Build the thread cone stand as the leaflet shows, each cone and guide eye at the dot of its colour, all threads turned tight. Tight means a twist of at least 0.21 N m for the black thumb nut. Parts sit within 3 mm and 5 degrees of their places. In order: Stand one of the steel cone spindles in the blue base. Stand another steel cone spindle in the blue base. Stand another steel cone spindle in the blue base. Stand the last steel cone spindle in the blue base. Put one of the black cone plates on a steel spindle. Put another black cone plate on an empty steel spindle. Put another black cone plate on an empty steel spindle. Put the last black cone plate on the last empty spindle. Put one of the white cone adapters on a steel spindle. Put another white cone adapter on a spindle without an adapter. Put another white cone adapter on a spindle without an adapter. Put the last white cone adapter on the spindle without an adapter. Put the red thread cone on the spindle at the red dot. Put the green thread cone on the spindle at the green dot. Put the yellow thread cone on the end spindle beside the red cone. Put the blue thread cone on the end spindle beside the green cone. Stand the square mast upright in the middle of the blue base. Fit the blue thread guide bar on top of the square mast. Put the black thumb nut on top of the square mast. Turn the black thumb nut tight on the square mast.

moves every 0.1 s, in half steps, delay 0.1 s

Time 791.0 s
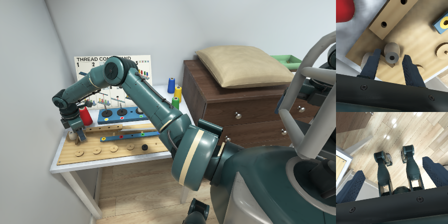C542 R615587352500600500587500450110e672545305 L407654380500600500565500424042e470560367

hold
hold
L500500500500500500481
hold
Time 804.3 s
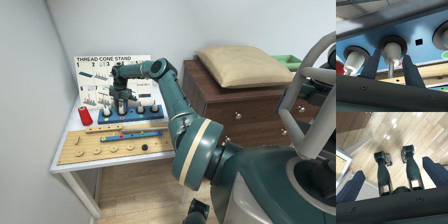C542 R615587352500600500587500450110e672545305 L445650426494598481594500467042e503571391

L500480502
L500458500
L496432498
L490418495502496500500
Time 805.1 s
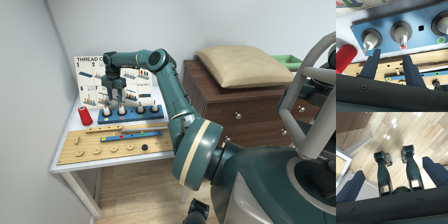C542 R615587352500600500587500450110e672545305 L438632424496599488597501475048e499560387

L420492472524474498500
L420492472524474498500
L420494474524474498500
L420492474524474498500
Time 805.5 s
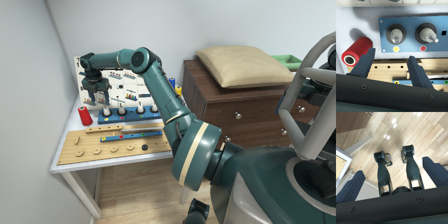C542 R615587352500600500587500450110e672546305 L421630417498600505600502494062e486557380

L424492473524474498500
L430494477522476498500
L447506484516482499500
L467518490510490499500
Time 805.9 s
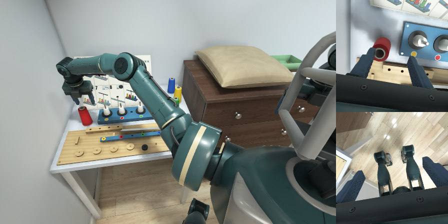C542 R615587352500600500587500450110e672546305 L404629411497597522599500515062e473560370

L486516495
L496506498502498502500
hold
L500498502500500500500
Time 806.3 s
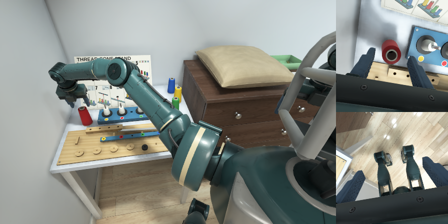C542 R615587352500600500587500450110e672546305 L401631410496597525598499518062e472561370

hold
L500500500
L500504500
L500516500
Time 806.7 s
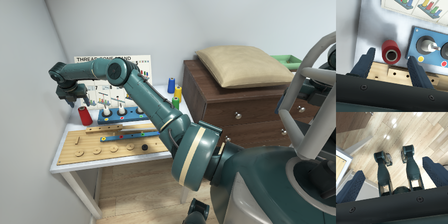C542 R615587352500600500587500450110e672546305 L401631411496597525598499518062e471561370

L500534502
L502550502
L502556500
L500552500
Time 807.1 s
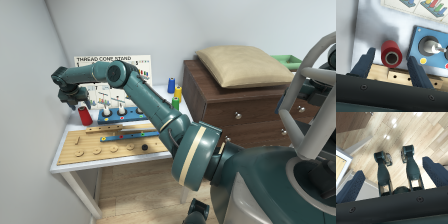C542 R615587352500600500587500450110e672546305 L401637411496597525598499518062e471564370

L500540500
L500522500
hold
L500500500
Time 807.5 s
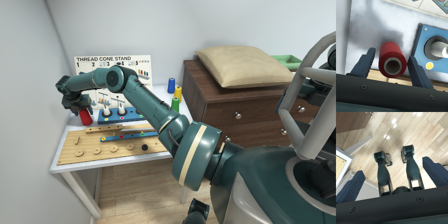C542 R615587353500600500587500450110e672546305 L401646411496597525598499518062e469568370

L500500500500500500477
hold
hold
hold
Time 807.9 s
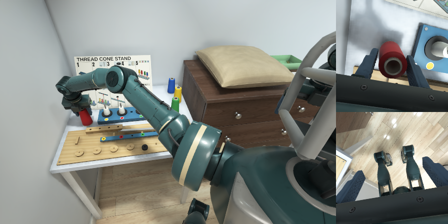C542 R615587352500600500587500450110e672546305 L401646411496597525598499518048e469568370

hold
hold
L500498500500500500492
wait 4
L500478500
L502454502
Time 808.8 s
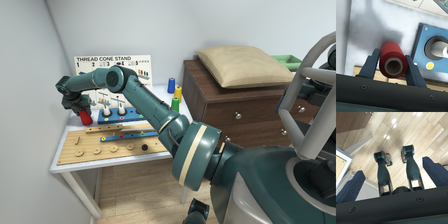C542 R615587353500600500587500450110e672546305 L401646411496597525598499518045e469568370

L508424503
L516408505
L535404514
L558414520
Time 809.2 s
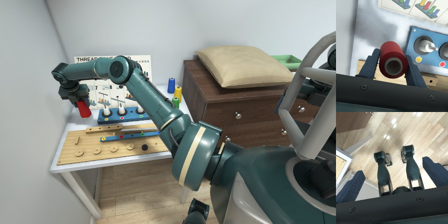C542 R615587352500600500587500450110e672546305 L404629412496597525598499518045e473560371

L580436528
L595460533
L603482539
L605494539
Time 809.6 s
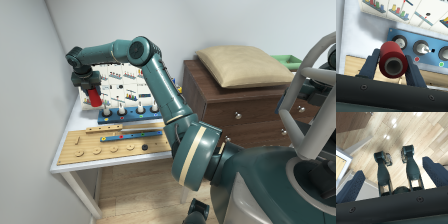C542 R615587352500600500587500450110e672546305 L421618418495597525598500518045e488547375

L605498537
L597500533
L572510525500500498500
L541520515
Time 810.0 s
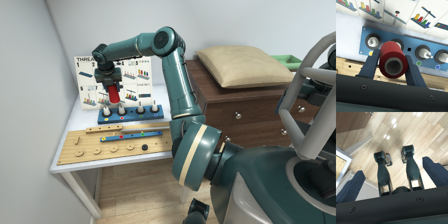C542 R615587352500600500587500450110e672546305 L443618426496597525598500518045e508541379

L517518507
hold
hold
hold
L500516502
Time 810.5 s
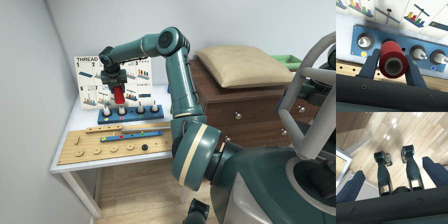C542 R615587352500600500587500450110e672546305 L445620427496597525598499518045e509542380

L500534502
L500552502
L500558500
L500556500
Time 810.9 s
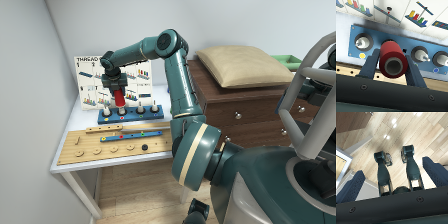C542 R615587353500600500587500450110e672546305 L445627428496597525598499518045e508544381

L500548500
L500536500
L500524498
L502510500
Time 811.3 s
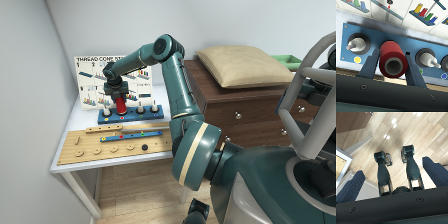C542 R615587353500600500587500450110e672546305 L445638427496597525598499518045e506548383

hold
L500500500
hold
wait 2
L500498500500500500515
